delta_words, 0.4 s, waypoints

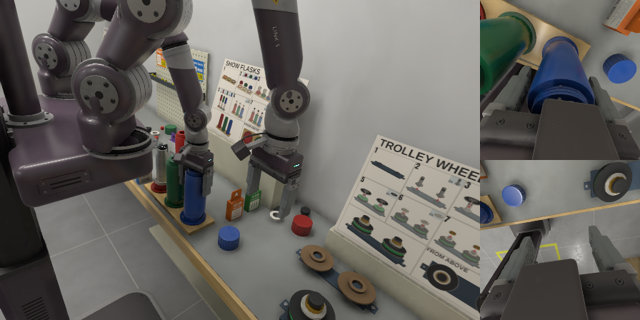R 94 326 459, -1 100 0, 67 1 -74, 84. L -93 460 687, -1 100 0, 83 1 -55, 84. Base. Camera 598, 5 46 89, 99 -10 0

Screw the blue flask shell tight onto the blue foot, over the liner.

R right 0 L right 0 tipaway 1 ccw 53 B500500500
